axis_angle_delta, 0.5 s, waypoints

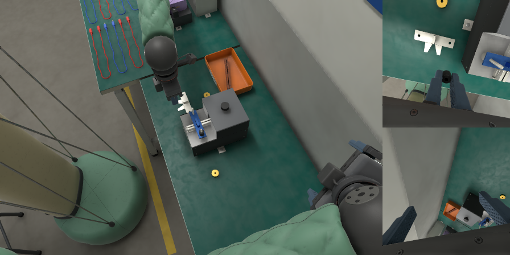R 898 -268 329, 22 56 -80, -61 -56 -56, 110. L 567 81 114, 0 0 -100, 28 -96 0, 15. Base. Camera 666 -416 836, -6 47 -88, 99 -6 -10

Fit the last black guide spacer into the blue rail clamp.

right position: 0.0 -0.1 -0.1
left position: 5.7 -5.2 4.6; rotation: 0.26 0.50 -0.83 0.5; gripper: 0.0
base: 0.0 0.0 0.0
